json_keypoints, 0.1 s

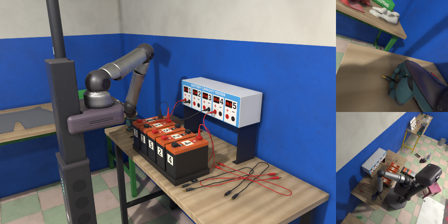R 347 362 815, -6 4 -100, 51 86 0, 0, tips 16 37 105, 19 56 107, 6 44 63, -10 41 57, -22 41 52. Base. Camera -305 -1214 1502, 49 81 -32, 85 -52 -2
{"arm": {"points": [354.1, 357.2, 934.8, 342.0, 353.4, 815.1, 352.3, 370.5, 815.2], "thumb": [16.0, 36.7, 104.8], "index": [19.1, 55.8, 107.3], "middle": [6.2, 44.3, 63.1], "ring": [-9.6, 41.0, 56.9], "little": [-21.7, 41.0, 51.5]}, "base": [0.0, 0.0, 0.000]}

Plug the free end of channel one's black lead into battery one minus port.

{"arm": {"points": [354.8, 357.4, 938.9, 342.7, 353.1, 819.2, 353.2, 370.5, 819.2], "thumb": [21.6, 58.7, 90.8], "index": [23.6, 34.4, 91.5], "middle": [6.2, 45.1, 62.5], "ring": [-10.6, 42.5, 55.5], "little": [-21.3, 40.9, 51.4]}, "base": [0.1, 0.0, 0.000]}
